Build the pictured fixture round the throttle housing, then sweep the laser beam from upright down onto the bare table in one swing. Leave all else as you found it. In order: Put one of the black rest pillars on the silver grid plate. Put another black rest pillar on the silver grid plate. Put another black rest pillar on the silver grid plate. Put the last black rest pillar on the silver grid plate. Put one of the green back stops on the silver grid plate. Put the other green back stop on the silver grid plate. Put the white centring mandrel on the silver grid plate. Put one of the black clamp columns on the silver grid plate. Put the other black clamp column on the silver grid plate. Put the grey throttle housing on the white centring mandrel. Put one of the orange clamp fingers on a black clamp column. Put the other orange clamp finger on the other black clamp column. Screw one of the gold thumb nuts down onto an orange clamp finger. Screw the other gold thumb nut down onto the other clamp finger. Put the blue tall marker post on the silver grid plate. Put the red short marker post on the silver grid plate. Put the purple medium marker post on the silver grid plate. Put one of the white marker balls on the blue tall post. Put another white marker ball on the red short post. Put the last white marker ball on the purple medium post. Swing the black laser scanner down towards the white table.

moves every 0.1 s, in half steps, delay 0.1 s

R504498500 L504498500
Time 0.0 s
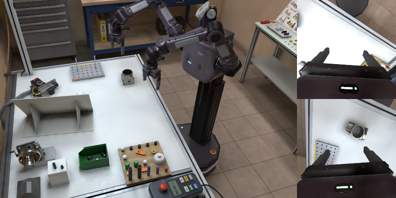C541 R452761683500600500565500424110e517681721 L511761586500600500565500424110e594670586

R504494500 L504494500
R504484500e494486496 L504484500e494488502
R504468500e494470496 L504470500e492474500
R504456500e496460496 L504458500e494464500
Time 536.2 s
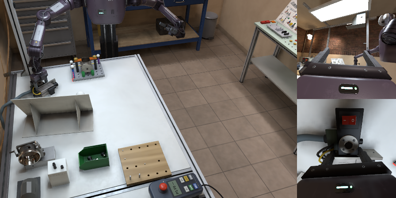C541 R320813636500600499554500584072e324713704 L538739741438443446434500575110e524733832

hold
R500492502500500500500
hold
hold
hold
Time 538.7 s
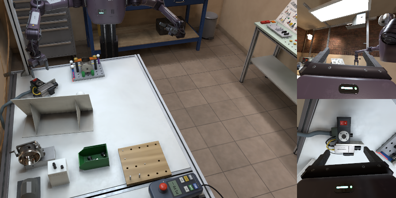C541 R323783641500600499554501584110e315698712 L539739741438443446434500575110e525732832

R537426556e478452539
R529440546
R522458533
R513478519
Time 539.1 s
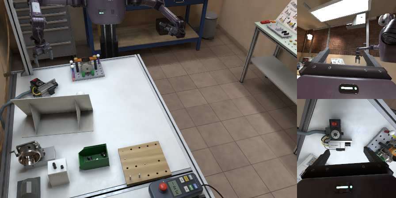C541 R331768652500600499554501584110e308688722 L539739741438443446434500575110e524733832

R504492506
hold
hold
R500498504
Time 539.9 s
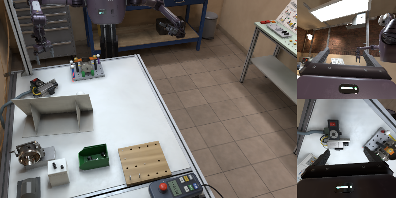C541 R331767653500600500554500584110e308687722 L539739741438443446434500575110e524733832

hold
hold
hold
hold
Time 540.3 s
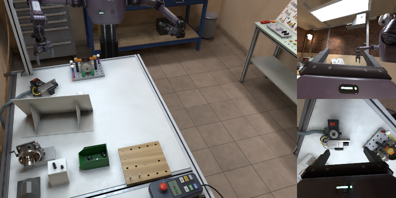C541 R331767653500600500554500584110e308687722 L539739741438443446434500575110e524733832

hold
hold
hold
hold
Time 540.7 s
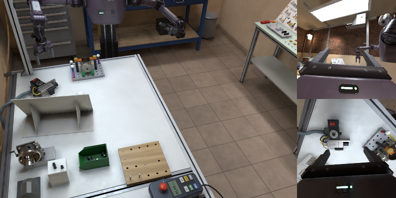C541 R331767653500600500554500584110e308687722 L539739741438443446434500575110e524733832

done
